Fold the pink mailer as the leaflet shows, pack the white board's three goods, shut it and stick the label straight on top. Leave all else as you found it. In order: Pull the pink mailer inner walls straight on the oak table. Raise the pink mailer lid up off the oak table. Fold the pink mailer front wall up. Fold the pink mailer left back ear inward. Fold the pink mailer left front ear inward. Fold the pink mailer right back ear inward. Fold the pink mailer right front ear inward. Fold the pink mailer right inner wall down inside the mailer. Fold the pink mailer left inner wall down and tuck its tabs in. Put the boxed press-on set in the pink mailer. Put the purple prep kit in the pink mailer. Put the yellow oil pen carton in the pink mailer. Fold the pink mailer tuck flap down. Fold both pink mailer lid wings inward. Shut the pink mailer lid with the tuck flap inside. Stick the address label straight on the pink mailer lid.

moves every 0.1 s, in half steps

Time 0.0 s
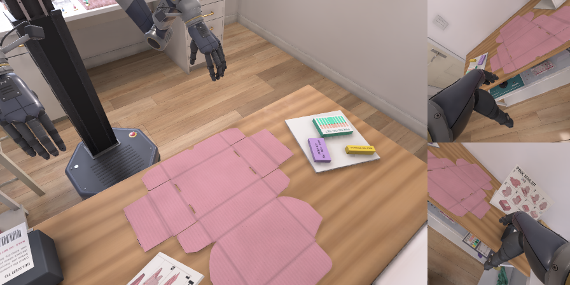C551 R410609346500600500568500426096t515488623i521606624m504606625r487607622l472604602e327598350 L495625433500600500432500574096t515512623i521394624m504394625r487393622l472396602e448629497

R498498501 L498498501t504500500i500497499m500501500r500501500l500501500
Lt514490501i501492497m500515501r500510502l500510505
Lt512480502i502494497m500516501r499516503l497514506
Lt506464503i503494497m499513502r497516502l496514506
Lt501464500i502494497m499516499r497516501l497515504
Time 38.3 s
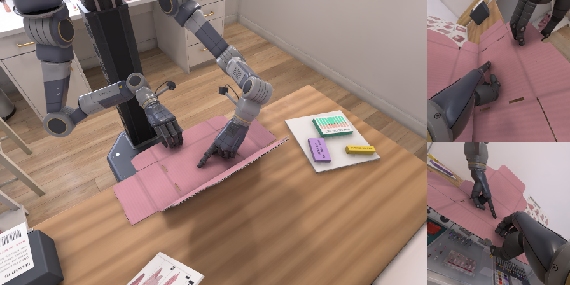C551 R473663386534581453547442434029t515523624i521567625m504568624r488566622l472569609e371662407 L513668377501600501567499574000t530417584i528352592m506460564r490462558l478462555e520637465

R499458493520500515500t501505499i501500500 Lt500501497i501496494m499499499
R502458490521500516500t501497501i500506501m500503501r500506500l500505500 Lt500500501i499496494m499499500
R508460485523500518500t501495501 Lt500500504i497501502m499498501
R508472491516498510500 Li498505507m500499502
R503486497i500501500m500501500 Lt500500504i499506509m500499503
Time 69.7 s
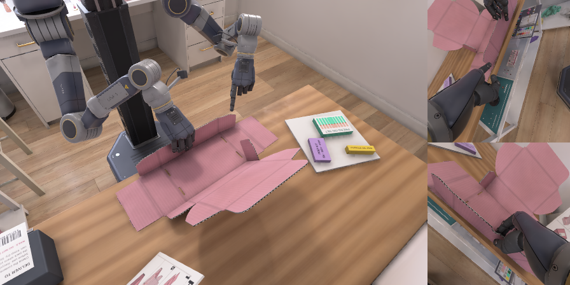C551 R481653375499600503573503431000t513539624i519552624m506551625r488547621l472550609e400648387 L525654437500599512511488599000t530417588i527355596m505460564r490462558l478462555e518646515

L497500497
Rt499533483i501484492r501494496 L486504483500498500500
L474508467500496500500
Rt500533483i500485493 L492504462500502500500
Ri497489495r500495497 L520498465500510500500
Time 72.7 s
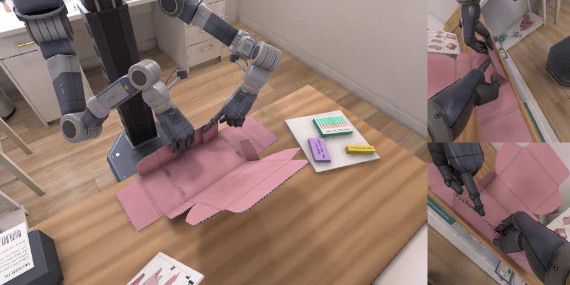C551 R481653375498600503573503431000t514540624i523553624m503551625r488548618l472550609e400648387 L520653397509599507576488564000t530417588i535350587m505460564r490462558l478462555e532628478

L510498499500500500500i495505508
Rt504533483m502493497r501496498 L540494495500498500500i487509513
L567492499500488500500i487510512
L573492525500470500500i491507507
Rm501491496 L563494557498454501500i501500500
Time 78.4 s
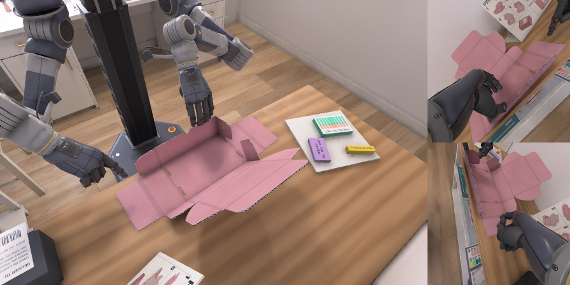C551 R429641339497600500599503487000t530583591i524618619m505529599r491529597l480533593e369642380 L488633385504600491466510593032t515477624i521430625m504429625r487429622l472427610e525626460

Rt503500496i501506496m500497492r501494489l507496492
Rt502500496i501506496m500499494r501496491l506497493 L501504502500498500500
Rt499500499i500506496m500500495r500498493l505499494 L503526497501490502500
Ri500506496m500501495r500499494l505499495 L506550495503482503500
Ri500506496m500501495r500500495l505500495 L505556496503486503500
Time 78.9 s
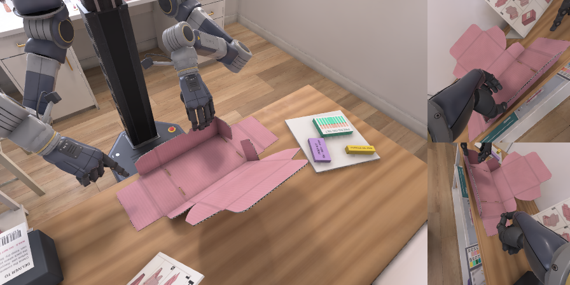C551 R429641339497600500599503487000t531583588i524621617m506526588r492523583l482528584e369642380 L489639384503600493459508591032t515477624i521430625m504429625r487429622l472427610e524630461

Ri501506496m500501496r499501495l504500495 L502548499e494524518
Ri501506496m500501496r499501496l504500495 L502544499e498520520
Ri501506496m500501496r499501496l504500495 L502540499e497520518
Ri500506496m500502496r499502496l503500495 L500524500
Ri500505496m500502496r499502496l503500495
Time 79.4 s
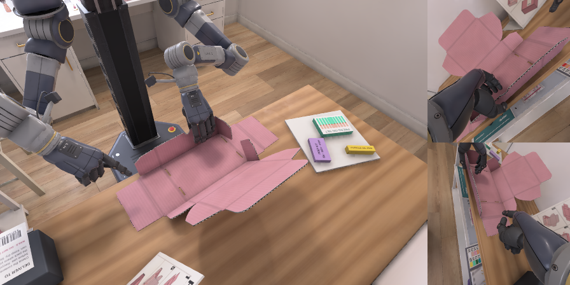C551 R429641339497600500599503487000t530583588i525629612m506528581r492525575l482527578e369642380 L489651383503600493457507590032t515477624i521430625m504429625r487429622l472427610e522635465

Ri500505496m500502496r499502496l502500495
Ri501505496m500502496r500502496l502500495
Ri501505495m500502496r500502497l502500496 Lt500497500i500503500m500504500r500505500l500503500
Ri501505495m500502496r499503497l502501496 Li500504500m500505500r500506500l500504500
Ri500505495m500502496r499503497l501501496 Lt500497500m500505500r500506500l500505500
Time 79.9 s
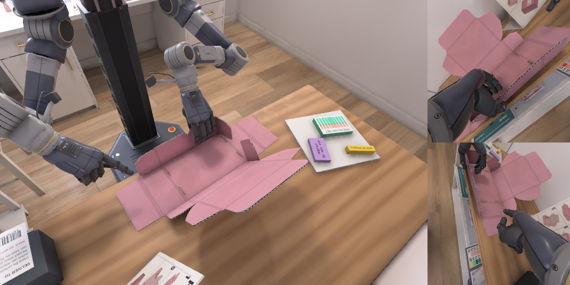C551 R429641339497600500599503487000t530583588i526634607m506532574r492528568l482528572e369642380 L489651383503600493457507590027t515475624i521432625m504432625r487433622l472430610e522635465

Rm500502496r499503497l501501496 Lt500497500i500504500m500505500r500506500l500506500
Ri500505495m500503497r499503497l501501496 Li500504500m500505500r500506500l500506500
Ri501505495m500503497r499503497l501501496 Lt500497500i500504500m500505500r500506500l500506499
Ri501505495m500503497r499503497l501502496 Li500504500m500505500r500506500l501506499
Ri501504495m500503497r499503497l501502496 Lt500497500i500504500m500505500r500506500l501506500
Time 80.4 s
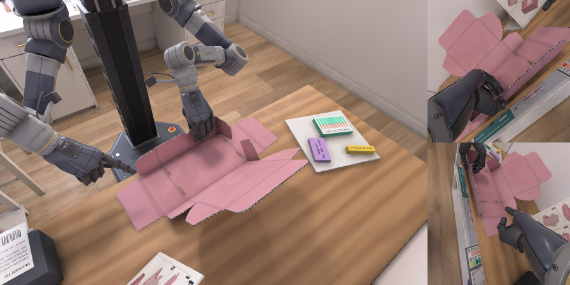C551 R429641339497600500599503487000t530583588i527641600m506536568r491533563l481529566e369642380 L489651383503600493457507590017t516471624i521438625m504440625r487442622l472439609e522635465

Ri500504495m500503497r500503497l501502497 Lt499497500i500504500m500505500r500506499
Ri500504494m500503497r500503497l501502497 Lt499496500i500504500m500505500r500505499l500505500
Rl500502497 Lt500496500i500504500m500505500r500503500l500505500
Rl500502497 Lt500496500i500504500m500505500
Ri501503496l500502497 Lt500496500i500504500
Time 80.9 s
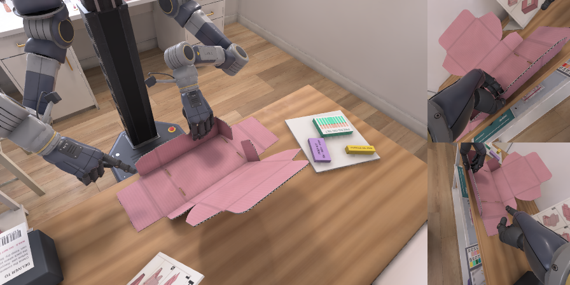C551 R429641339497600500599503487000t530583588i526643598m506540564r491537559l481532561e369642380 L489651383503600493457507590005t515466624i521444625m504448626r487449622l472447609e522635465

Rl500502497 Lt500496500i500505500
Rl500502497 Lt500499500i500503500r500501500l500501500
Rl500502497 Lt501487496i500506497m500504498r500504500l500504500
Rl499502498 L500500503t503473489i499512494m500508496
Rl499502498 Lt505464481i498517490m501510494
